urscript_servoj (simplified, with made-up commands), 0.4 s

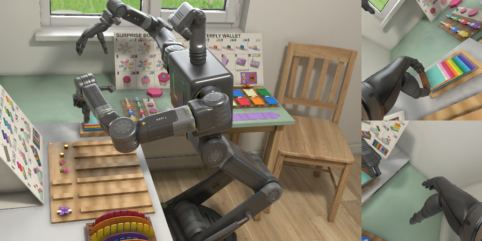R joints 100 99 -59 122 -88 84 -155, 368 -430 255, 0 0 -100, 100 0 0, 96, tips 15 -12 123, 21 106 124, 4 106 125, -13 107 122, -28 104 102. L joints 82 -1 -74 80 81 -67 -20, 435 -195 72, 2 -1 -100, 9 100 -1, 53, tips 15 -12 125, 23 -80 126, 6 -80 125, -10 -42 56, -22 -42 51. Torso joints 192. Base. Camera 711 1493 1060, -33 -80 -50, -94 33 10
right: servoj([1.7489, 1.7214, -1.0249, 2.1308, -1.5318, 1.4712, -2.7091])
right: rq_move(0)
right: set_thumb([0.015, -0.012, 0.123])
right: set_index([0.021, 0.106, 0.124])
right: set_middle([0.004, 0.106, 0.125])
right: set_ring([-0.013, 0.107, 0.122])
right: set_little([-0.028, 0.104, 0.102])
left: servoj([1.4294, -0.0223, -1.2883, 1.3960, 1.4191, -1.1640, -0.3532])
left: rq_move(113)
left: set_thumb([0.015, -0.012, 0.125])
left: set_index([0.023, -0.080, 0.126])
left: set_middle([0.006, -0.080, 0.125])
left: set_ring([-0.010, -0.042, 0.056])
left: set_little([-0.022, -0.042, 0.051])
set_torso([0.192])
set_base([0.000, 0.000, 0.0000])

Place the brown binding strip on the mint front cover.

left: servoj([1.4223, -0.0193, -1.2962, 1.4024, 1.4066, -1.1546, -0.3513])
left: rq_move(153)
left: set_thumb([0.016, -0.023, 0.124])
left: set_index([0.023, -0.074, 0.125])
left: set_middle([0.006, -0.073, 0.124])
left: set_ring([-0.010, -0.042, 0.057])
left: set_little([-0.021, -0.042, 0.051])
set_base([0.000, 0.000, -0.0002])
